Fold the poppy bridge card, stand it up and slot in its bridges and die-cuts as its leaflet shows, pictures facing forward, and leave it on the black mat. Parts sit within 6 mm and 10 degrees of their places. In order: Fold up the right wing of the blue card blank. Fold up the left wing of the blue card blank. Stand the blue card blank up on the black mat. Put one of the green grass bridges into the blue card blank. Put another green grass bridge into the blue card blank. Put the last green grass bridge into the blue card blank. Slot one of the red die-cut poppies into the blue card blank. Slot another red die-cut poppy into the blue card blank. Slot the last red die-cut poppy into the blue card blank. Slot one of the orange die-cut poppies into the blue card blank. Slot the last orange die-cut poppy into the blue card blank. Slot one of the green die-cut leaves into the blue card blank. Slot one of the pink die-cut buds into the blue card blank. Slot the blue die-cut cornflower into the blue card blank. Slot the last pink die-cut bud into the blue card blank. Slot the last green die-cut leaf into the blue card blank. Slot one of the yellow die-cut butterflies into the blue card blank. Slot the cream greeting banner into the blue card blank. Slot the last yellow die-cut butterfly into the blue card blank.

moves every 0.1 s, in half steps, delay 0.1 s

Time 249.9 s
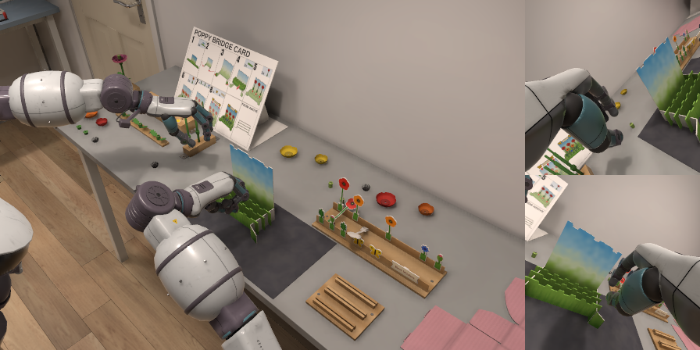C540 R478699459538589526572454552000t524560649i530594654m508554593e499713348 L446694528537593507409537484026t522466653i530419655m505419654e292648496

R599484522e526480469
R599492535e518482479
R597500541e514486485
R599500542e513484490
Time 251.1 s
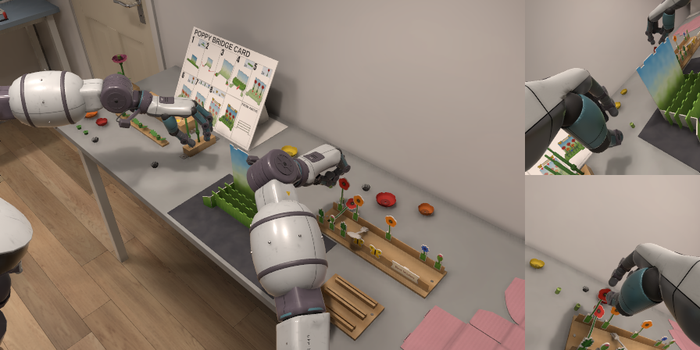C540 R539697476536590525572456553000t524560649i530594654m508554593e509701341 L446694528537593507409537484026t522466653i530419655m505419654e292648496

hold
hold
hold
hold
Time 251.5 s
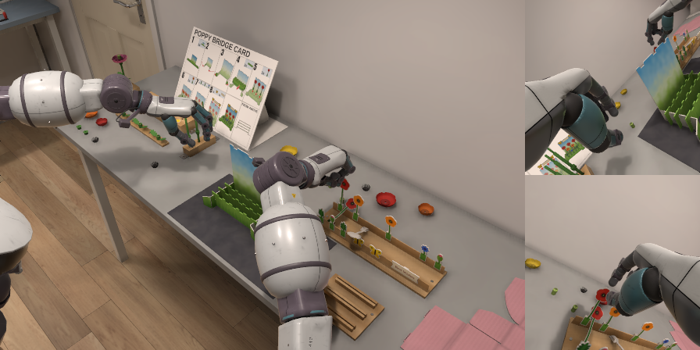C540 R541698476537589526572455553000t524560649i530594654m508554593e509702340 L446694528537593507409537484026t522466653i530419655m505419654e292648496

R500502500
hold
hold
hold
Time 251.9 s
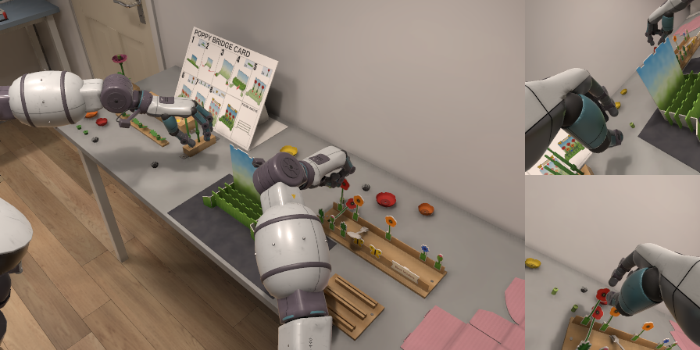C540 R541698476537589526572455553000t524560649i530594654m508554593e508702340 L446694528537593507409537484026t522466653i530419655m505419654e292648496

R510506510500498500500
R520514517
R515524514
R505532504
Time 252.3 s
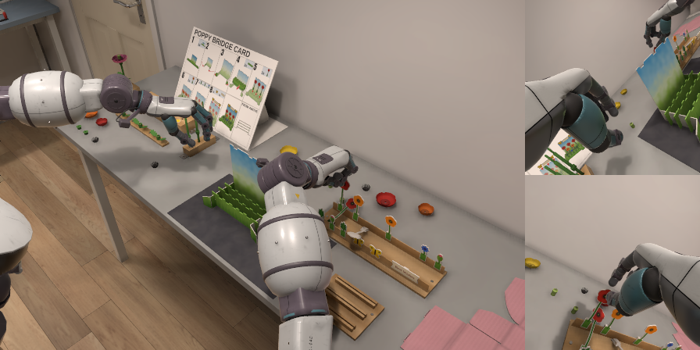C540 R543700478537589526572455553000t524560649i530594654m508554593e508702341 L446694528537593507409537484026t522466653i530419655m505419654e292648496

R500534500
R501530498e497514490
R500520500e500506493
hold
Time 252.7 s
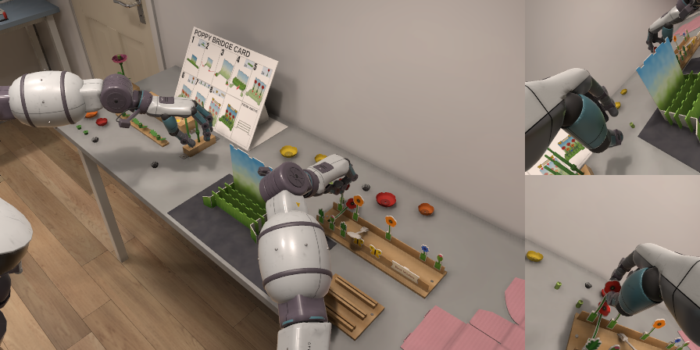C540 R543707479537589526572455553000t524560649i530594654m508554593e507705340 L446694528537593507409537484026t522466653i530419655m505419654e292648496

hold
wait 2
Rt501508496i500498500
hold
Rt501508496
